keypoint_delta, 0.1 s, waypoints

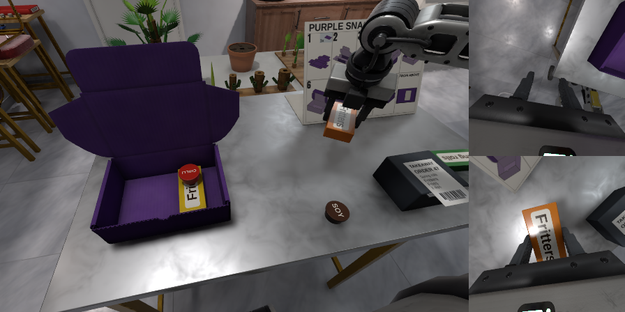R 251 294 399, 11 97 22, 90 -1 -43, 57. L -386 276 94, 0 100 0, 96 0 29, 50. Base. Camera 438, 0 73 69, 100 0 0

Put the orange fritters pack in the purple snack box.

R415501462499500494492500506 L500500499498499501499499500 B500500500
